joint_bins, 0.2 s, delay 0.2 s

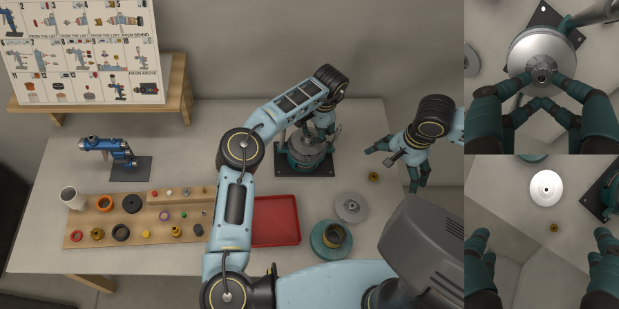R joints 105 51 -95 117 101 -91 28, 413 -169 215, 0 0 -100, 79 61 0, 112, tips 19 -72 128, 19 72 127, -19 72 128, -19 -72 128. L joints 95 3 -101 54 -79 84 84, 563 6 146, 0 0 -100, 83 56 0, 21, tips 18 18 130, 19 -19 131, -19 -5 128, -19 5 128. Torso joints 647. Base. Camera -10 200 1032, 49 5 -87, 2 -100 -4

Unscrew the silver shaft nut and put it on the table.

128 128 128 128 128 128 128 254 128 128 128 128 128 128 128 128 128 128 128 128 130 132 125 131 131 128 216 15 128 128 128 128 128 128 128 128 128 128 128 128 128 128 128 128
